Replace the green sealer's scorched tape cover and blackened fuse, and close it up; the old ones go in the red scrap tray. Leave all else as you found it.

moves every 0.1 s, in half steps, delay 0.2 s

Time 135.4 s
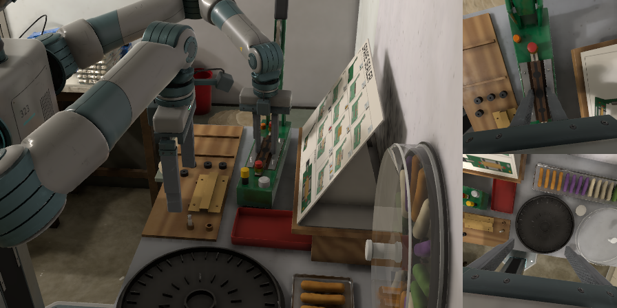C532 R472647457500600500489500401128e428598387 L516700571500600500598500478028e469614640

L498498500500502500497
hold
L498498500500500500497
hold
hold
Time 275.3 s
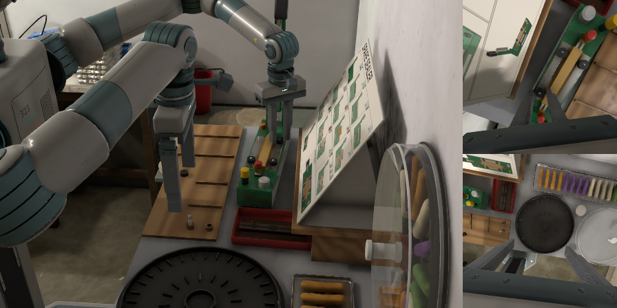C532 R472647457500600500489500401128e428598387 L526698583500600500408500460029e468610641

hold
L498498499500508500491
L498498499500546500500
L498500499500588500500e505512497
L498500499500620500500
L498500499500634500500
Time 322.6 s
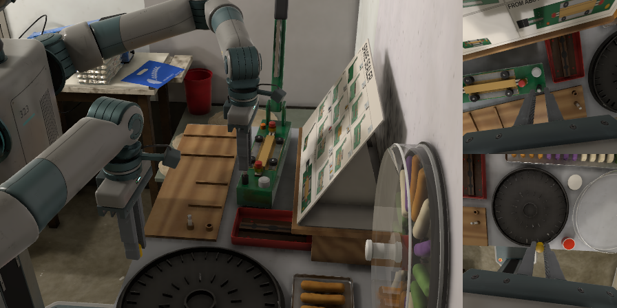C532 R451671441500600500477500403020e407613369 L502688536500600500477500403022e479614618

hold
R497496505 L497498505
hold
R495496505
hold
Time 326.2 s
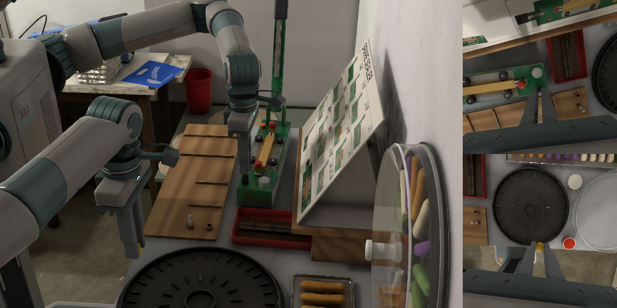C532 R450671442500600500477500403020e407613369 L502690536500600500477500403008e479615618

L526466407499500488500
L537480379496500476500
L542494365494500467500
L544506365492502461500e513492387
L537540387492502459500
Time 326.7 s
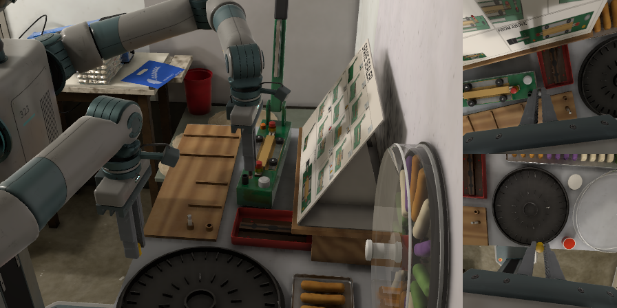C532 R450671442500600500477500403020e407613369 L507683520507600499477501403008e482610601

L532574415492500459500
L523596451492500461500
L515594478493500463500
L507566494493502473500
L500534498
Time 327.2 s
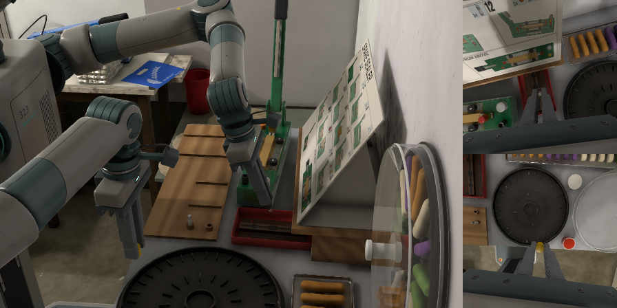C532 R450671442500600500477500403020e407613370 L514694501534594495477503403008e485615587

L498510500
L498502500500500498500
hold
hold
L500510502
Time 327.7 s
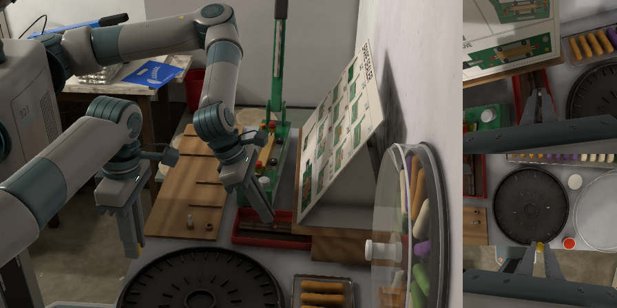C532 R450671442500600500477500403020e407613369 L515701500543590493477503403008e485618587

L502520501
L502530501
L502530501
L500526502
L499518502
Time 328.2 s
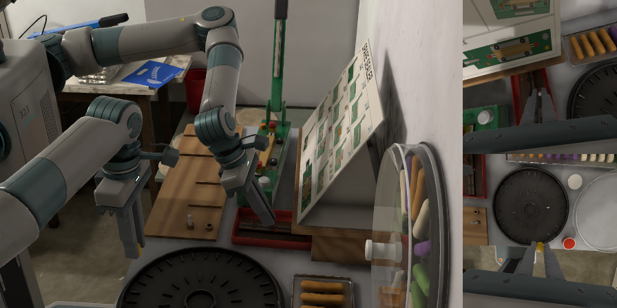C532 R450671442500600500477500403020e407613370 L515705500543590493477503403008e486621586

L499510502
hold
hold
hold
hold
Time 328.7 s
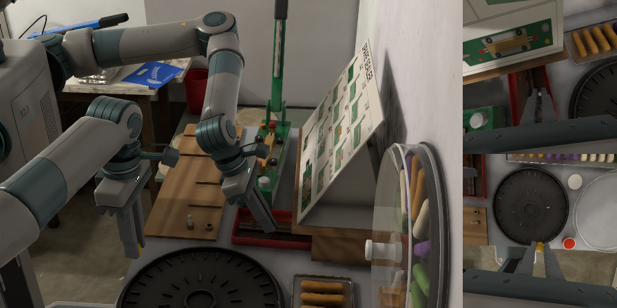C532 R450671442500600500477500403020e407613370 L516708500543590493477503403008e486622586

hold
L498498500500500500515
hold
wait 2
L489486505
L475466508
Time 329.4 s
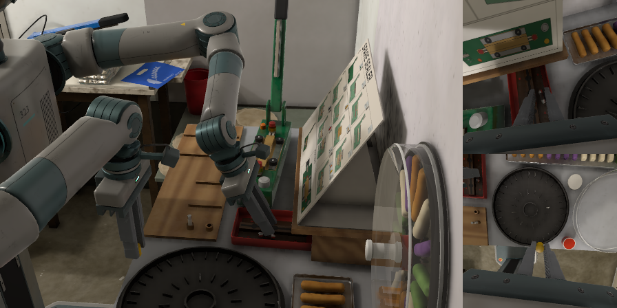C532 R450671442500600500477500403020e407613370 L516708500543590493477503403023e486622586

L446454514500500506500
L408456521503500518500
L377468527505500530500
L359480532507500535500e496476516
L354486533508500539500
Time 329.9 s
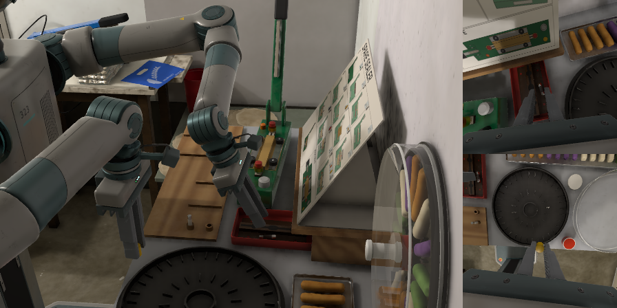C532 R450671442500600500477500403020e407613369 L506702502538592493477502403023e485617589

L350488536508500539500
L360496534508500541500
L377508529506500542500
L408514521505500534500
L448512513503500522500
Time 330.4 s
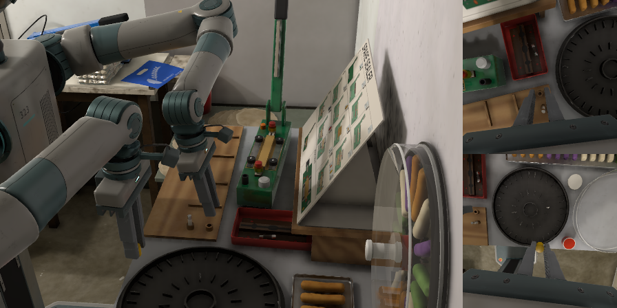C532 R450671442500600500477500403020e407613370 L477700508513599498476501403023e485616591

hold
hold
hold
L497500503
hold
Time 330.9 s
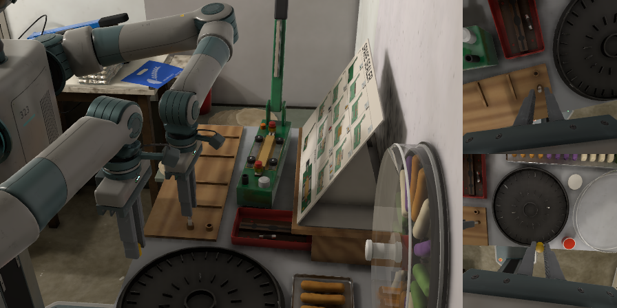C532 R450671442500600500477500403020e407613370 L468701510500600500476500403023e485619592

L497510503
L497520503
L497528503
L497530503
L499526502
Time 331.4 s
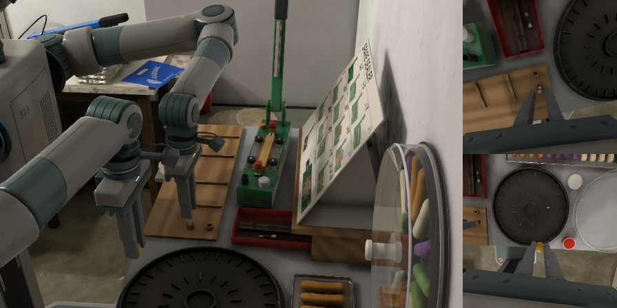C532 R450671442500600500477500403020e407613370 L468704510500600500476500403023e485621592

L499520502
hold
hold
hold
hold
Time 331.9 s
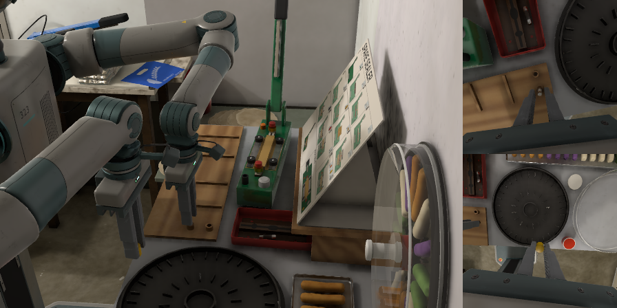C532 R450671442500600500477500403020e407613370 L468708510500600500476500403023e486623591

hold
hold
L500498502
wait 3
L499500502500498500496
hold
L499498502500500500496
L499498502
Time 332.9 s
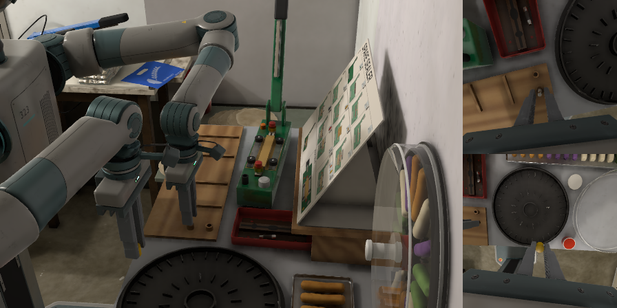C532 R450671442500600500477500403020e407613370 L468708510500600500477500403019e486623591

L499498502500500500496
hold
L499498502500500500497
hold
L497498503500500500497
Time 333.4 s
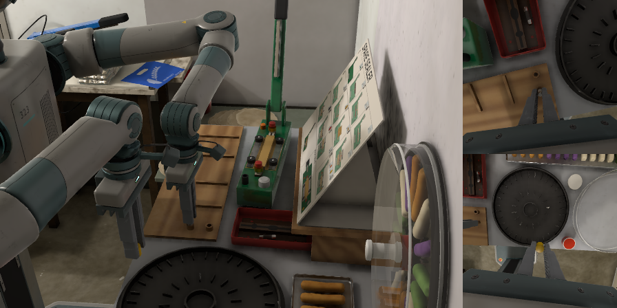C532 R450671442500600500477500403020e407613370 L468708510500600500477500403009e486623591

hold
hold
L498490500
L498478500e499480502
L499452502
L499424504
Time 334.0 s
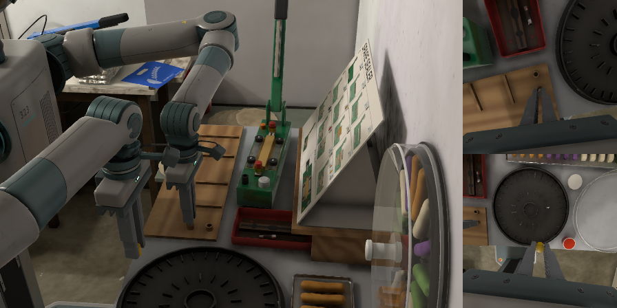C532 R450671442500600500477500403020e407613370 L468708510500600500477500403008e486622591

L506396509
L517384516
L544404536
L573434558
L593466575e487494586
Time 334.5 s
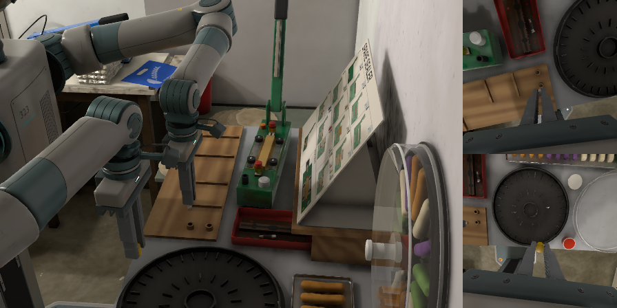C532 R450671442500600500477500403020e407613370 L470690512500600500477500403008e483611596

L604484585
L607494586
L604500585
L591508574
L574516562
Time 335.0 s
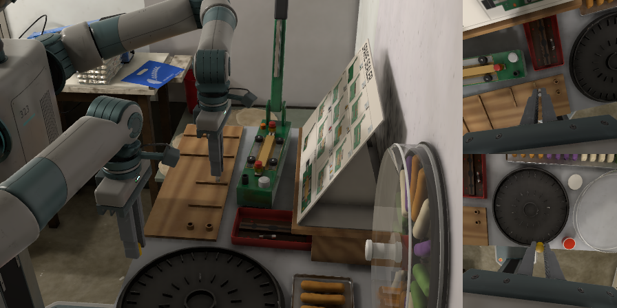C532 R450671442500600500477500403020e407613369 L490684527500600500477500403008e480612613

L545516540
hold
L506502507
hold
hold
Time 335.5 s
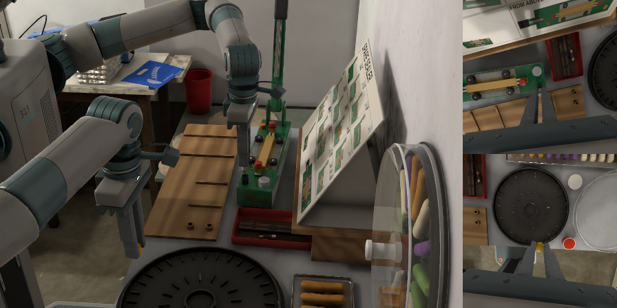C532 R450671442500600500477500403020e407613369 L502687536500600500477500403008e479615618

hold
L499500502
L499502502
L499508502
L498516500
L498530500
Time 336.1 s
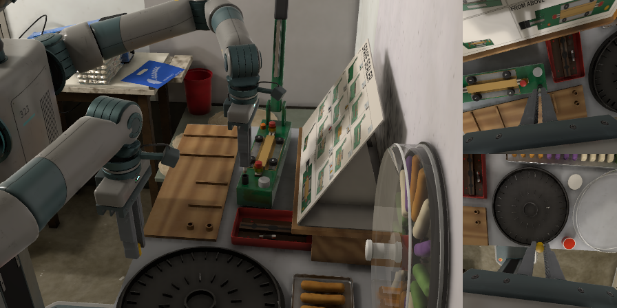C532 R450671442500600500477500403020e407613369 L502687536500600500477500403008e479615618

L496540501
L497538503
L499526502
L499512502
hold
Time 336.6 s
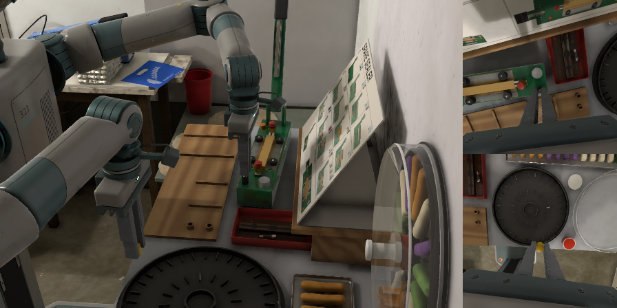C532 R450671442500600500477500403020e407613369 L502694536500600500477500403008e480619618

hold
hold
L499498502500500500514
hold
hold
hold
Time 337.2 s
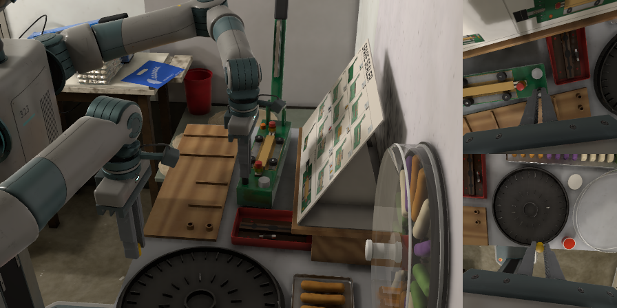C532 R450671442500600500477500403020e407613369 L502695536500600500477500403022e480619618

L499482502e499486496
L499454502e496470499
R507500519 L501426510500492500500
R523502548 L504410524500476500500
R542504582 L511412545498462500538
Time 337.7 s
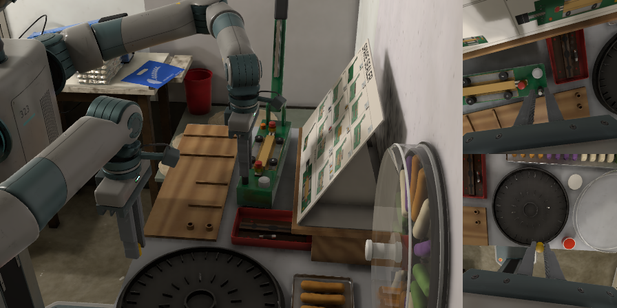C532 R451671442500600500477500403020e407612370 L502689537500600500477500403022e480615618

R559506609e621470577 L518422563498454500500
R565506624e628470591 L524430577500450500500
R568506629e625470600 L523434581500450500500
R566506630e618478606 L523434581500450500500
R566508630e611482610 L521434581500450500500
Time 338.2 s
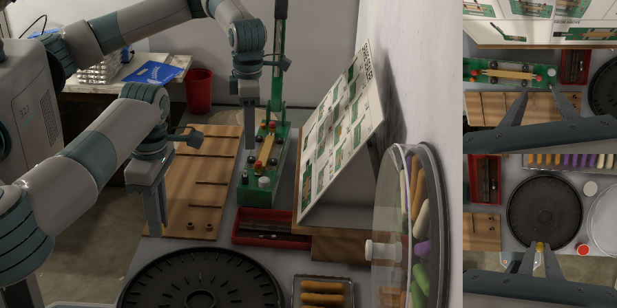C532 R462672463499600499477499403020e430607385 L506673549500600500508500400060e474607628

R566508630 L523436581500450500500
R568508629 L523436581502452500500
R568508627 L525436580500452500500
R568510627e579502624 L523436581502452500500e469472533
R568508627e571502626 L523436581500450500500e469472531
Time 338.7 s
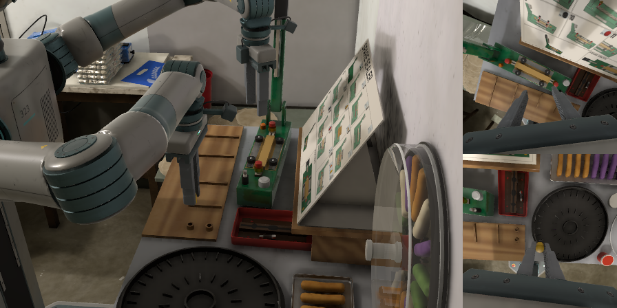C532 R476674489499600499477499403020e451604409 L511660565500600500542500409060e467602638

R568508627e564504628 L522436579502450500500
R568508627e558510630 L523434581500450500500
R569508625e550512632 L522436579500450500500
R568514623 L524436578500450500500
R566522621 L524436578502450500500
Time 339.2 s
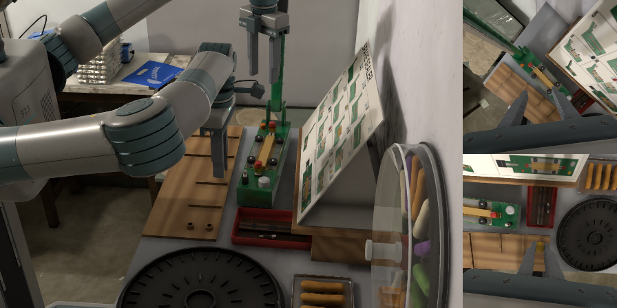C532 R491677516499600500477499403020e465604436 L516647582500600499572500430060e460596645

R555540604 L522434579502452500500
R539560573 L522434577502452500500e483474504
R522560540 L522434577502452500500e479460499
R510542514 L522434577502450500500e480458495
L521434575501458498500e483458490
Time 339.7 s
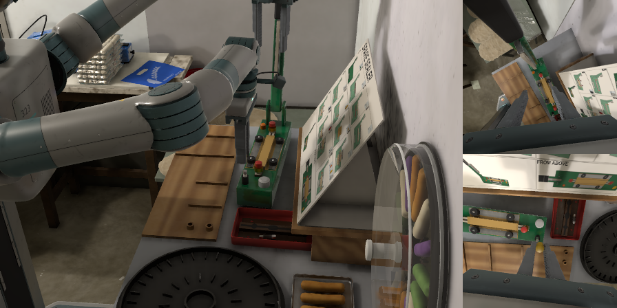C532 R501686536499600499477499403020e471611457 L522634599499600499592500460060e456591647

L521436575e486460485
L516448564e494466483
L510468539
hold
L500494502502500500500
